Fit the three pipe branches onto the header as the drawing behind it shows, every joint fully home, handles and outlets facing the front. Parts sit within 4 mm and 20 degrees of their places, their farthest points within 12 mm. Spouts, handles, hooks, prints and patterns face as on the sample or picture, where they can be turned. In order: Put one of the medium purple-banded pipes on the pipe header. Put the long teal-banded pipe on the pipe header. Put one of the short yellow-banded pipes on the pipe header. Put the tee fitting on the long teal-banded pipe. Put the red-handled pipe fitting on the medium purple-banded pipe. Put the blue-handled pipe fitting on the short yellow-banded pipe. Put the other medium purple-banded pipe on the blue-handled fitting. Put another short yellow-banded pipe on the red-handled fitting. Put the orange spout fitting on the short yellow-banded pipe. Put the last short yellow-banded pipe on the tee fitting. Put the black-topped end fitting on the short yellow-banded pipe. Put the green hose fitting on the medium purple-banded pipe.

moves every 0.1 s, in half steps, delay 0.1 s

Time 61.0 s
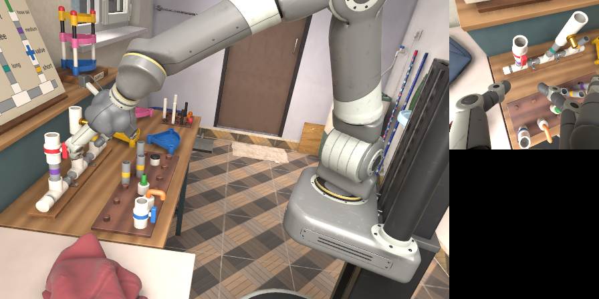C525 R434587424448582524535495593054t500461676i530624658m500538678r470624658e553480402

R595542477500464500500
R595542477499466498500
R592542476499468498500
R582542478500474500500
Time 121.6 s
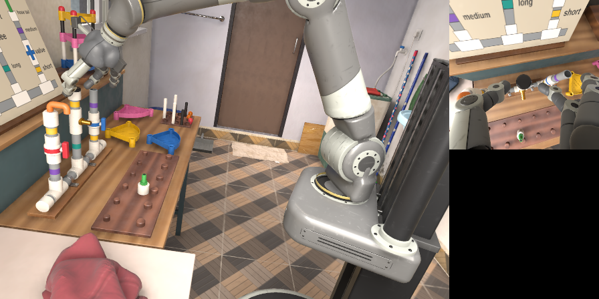C525 R413561463446582520528496596057t500459676i530615665m500539678r470615665e543481423

R570554484500492500500
R570570484499490498500t500499500i500503498r500502498
R570572484499488498500
R570572486499488498500
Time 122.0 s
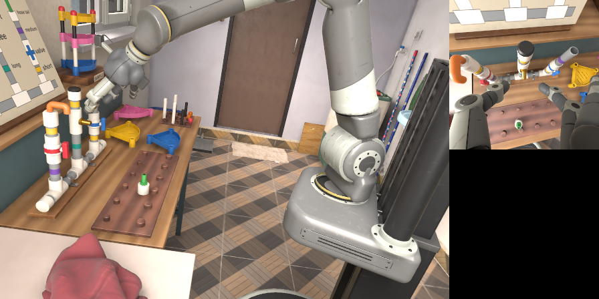C525 R428571460444582516522496597059t500458676i530624657m500540678r470624658e554476424

R568570485499488498500r500503497
R568570485500488500500
R566568486500488500500
R552552490499492498500
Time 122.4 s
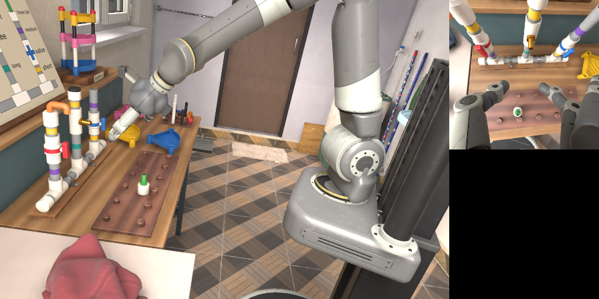C525 R444587456443582511513495599059t500458676i530625657m500540678r470622659e561473428

R536540492499494498500
R529534491499494498500
R530532493497496499500
R528530494498496501500
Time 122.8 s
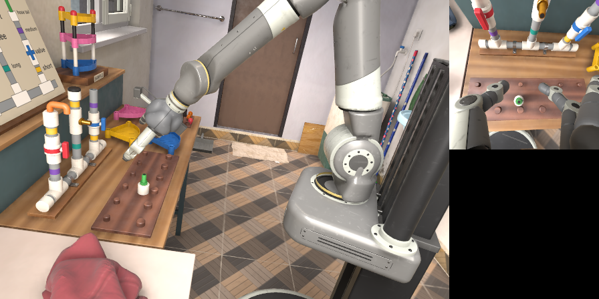C525 R453598454443582508507495600059t500458676i530625657m500540678r470622659e563473432

R524530496500496500500
R522528495
R521526493500498500500
R515526495498496501500
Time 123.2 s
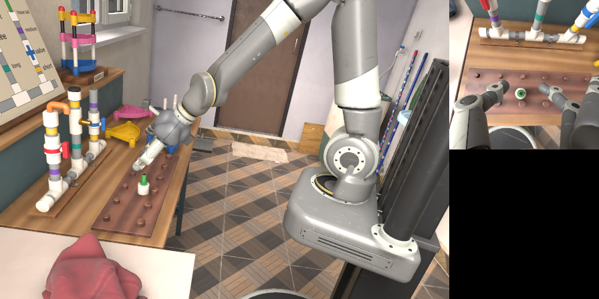C525 R459604452443582506505496600059t500458676i530625657m500540678r470622659e563473439

R511526500
R504520500
hold
R501502497
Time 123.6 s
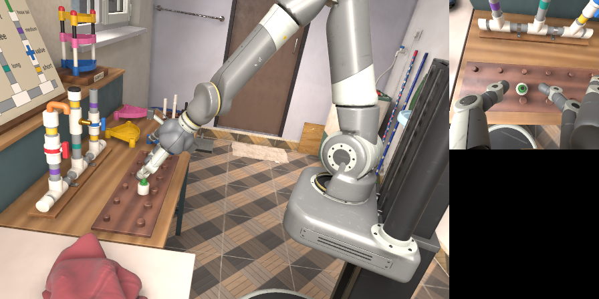C525 R462609452443582505503496600059t500458676i530625657m500540678r470622659e562475447

hold
hold
R500516500t500505500m500495500r500502498
R503532501
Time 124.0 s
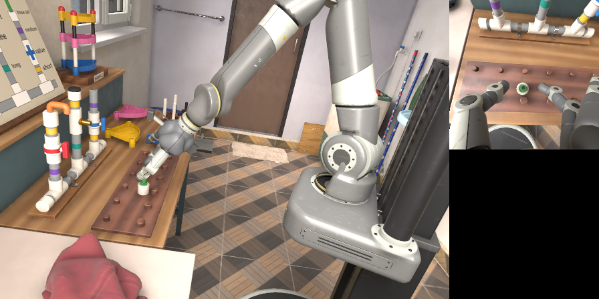C525 R462610452442582505503496600059t500458676i530625657m500540678r470622659e562475447

R503544501t500505500m500495500
R502546499t500505500m500495500r500503497
R500544500t500505500m500495500
R500538500t500505500m500495500
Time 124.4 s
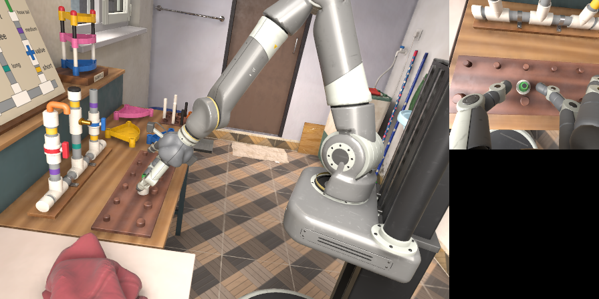C525 R462619452443582505503496600049t500463676i530625657m500534678r470621660e556479455

R500524500t500505500m500495500
R500514500t500505500m500495500
Rt500505500m500495500
Rt500505500m500495500
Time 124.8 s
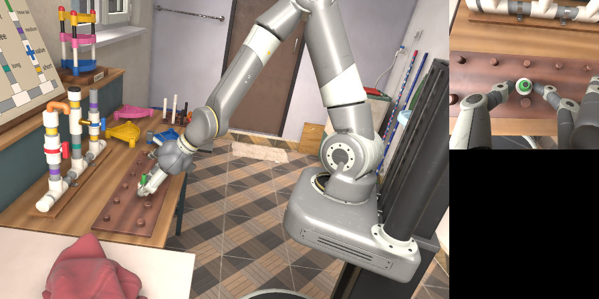C525 R462625452443582505503496600035t500469676i530625657m500528678r470621660e551483460

Rt500505500m500495500
Rt500502500m500499500
Rt500509497i500498501m500485495r500502498
R501498502t500520492i500495504m500469486r500499501
R500486500t500528488i500493506m500459479r500495504
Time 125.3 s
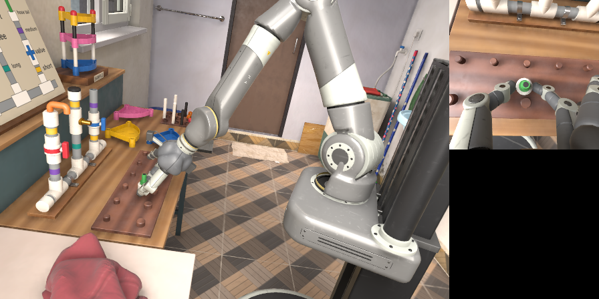C525 R462625452443582505503496600029t500473676i530624658m500524678r470621661e551483460

R500470500i500492506r500493506
R495452504i500492506m500460480r500492506
R489436514i500492506r500493505
R477430526502502499500i500492505r500496503
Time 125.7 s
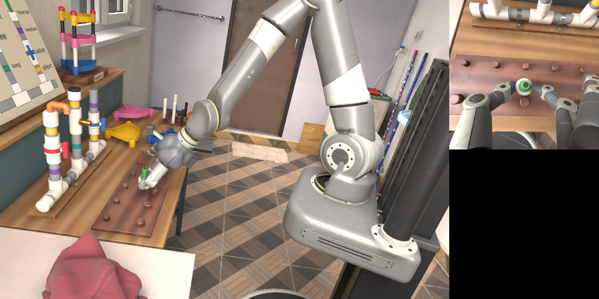C525 R462618452442582505503496600026t500474675i530614665m500523677r470613667e556480455

R466430537i500492505
R455430547500502500500i500492505
R452432555500504500500i500492505r500500499
R450434555500504500500
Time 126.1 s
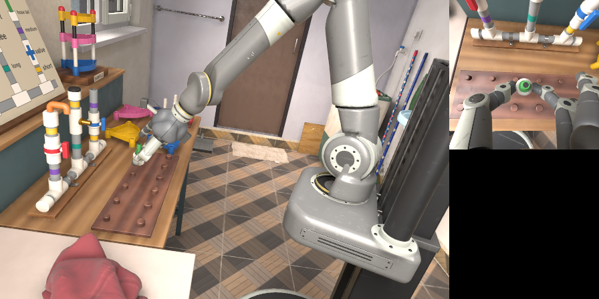C525 R456605458443582506504496600026t500474675i530606671m500523677r470608670e561475443

R450436555500504500500r500499500
R451438557500504500500r500493504
R450438555502504499500
R450436555503504501500r500493504
